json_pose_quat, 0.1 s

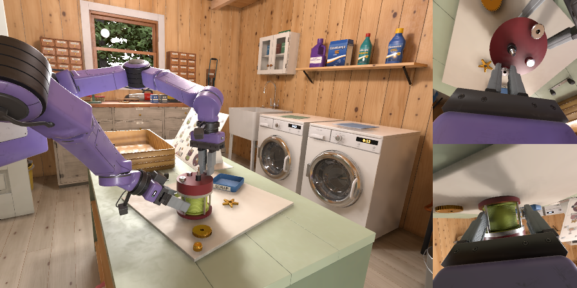R 492 204 52, 66 50 -56, -61 80 0, 80. L 570 253 137, 0 0 -100, -94 35 0, 18. Base. Camera 651 -466 394, -7 97 -23, 100 8 4
{"right": {"position": [0.492, 0.204, 0.052], "rotation": [0.443, -0.283, 0.837, 0.149], "gripper": 0.080}, "left": {"position": [0.570, 0.253, 0.137], "rotation": [0.000, -0.572, 0.820, 0.000], "gripper": 0.018}, "base": [0.000, 0.000, 0.000]}

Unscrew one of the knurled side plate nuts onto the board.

{"right": {"position": [0.492, 0.203, 0.052], "rotation": [0.443, -0.280, 0.838, 0.149], "gripper": 0.071}, "left": {"rotation": [0.000, -0.809, 0.588, 0.000], "gripper": 0.000}}
